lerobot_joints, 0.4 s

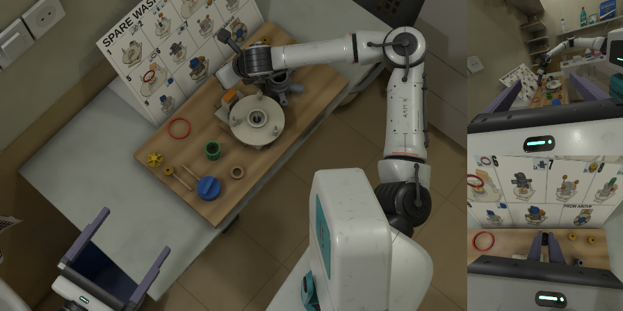R joints 115 60 -123 101 -106 60 60, 582 -377 83, 48 -13 -87, -25 -97 0, 16. L joints 39 38 -5 109 -60 76 -42, 432 108 329, 7 -100 -7, -99 -6 -9, 128. Torso joints 342. Camera 90 216 1493, 22 -28 -93, -81 -58 -2
{"right_j1.pos": 115.2, "right_j2.pos": 60.1, "right_j3.pos": -122.9, "right_j4.pos": 100.7, "right_j5.pos": -106.2, "right_j6.pos": 60.0, "right_j7.pos": 60.3, "right_grip.pos": 12, "left_j1.pos": 38.8, "left_j2.pos": 38.1, "left_j3.pos": -4.5, "left_j4.pos": 109.1, "left_j5.pos": -60.1, "left_j6.pos": 75.7, "left_j7.pos": -42.4, "left_grip.pos": 100, "t1.pos": 342.1}

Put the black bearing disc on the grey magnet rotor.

{"right_j1.pos": 124.2, "right_j2.pos": 63.8, "right_j3.pos": -119.8, "right_j4.pos": 110.5, "right_j5.pos": -103.0, "right_j6.pos": 71.6, "right_j7.pos": 64.0, "right_grip.pos": 0, "left_j1.pos": 38.9, "left_j2.pos": 38.1, "left_j3.pos": -4.5, "left_j4.pos": 109.1, "left_j5.pos": -60.1, "left_j6.pos": 75.7, "left_j7.pos": -42.3, "left_grip.pos": 100, "t1.pos": 341.9}
